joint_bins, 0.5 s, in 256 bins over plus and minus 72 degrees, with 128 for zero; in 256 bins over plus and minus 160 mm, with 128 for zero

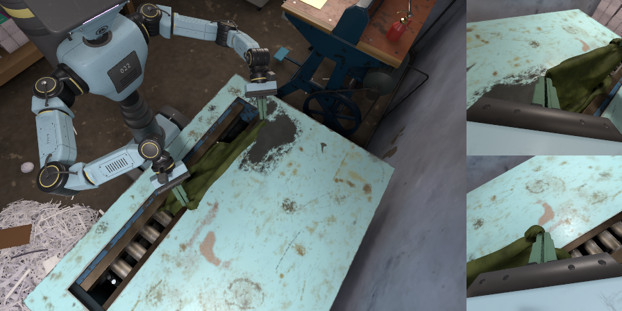R joints 86 41 -73 99 -138 91 72, 606 -254 997, 70 -26 -67, -35 -94 0, 2. L joints 74 40 -53 83 -98 59 -10, 639 165 1015, 59 -59 -55, -71 -70 0, 2. Torso joints 172. Camera 814 -338 1803, -20 35 -91, 81 58 5

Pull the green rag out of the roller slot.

119 111 123 92 118 112 129 9 122 108 128 85 136 115 91 8 128
